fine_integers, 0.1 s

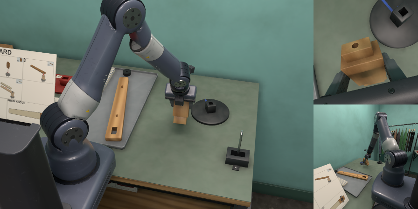R 457 -270 102, 39 2 -92, 4 -100 0, 59. Base. Camera -606 -467 1008, 74 21 -64, 25 -97 -2
45674,-26959,10185,-30639,-652,-6297,5948,0,0,0

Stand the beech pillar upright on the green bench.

45840,-26912,10451,-29923,-1443,-8515,4984,-5,5,1
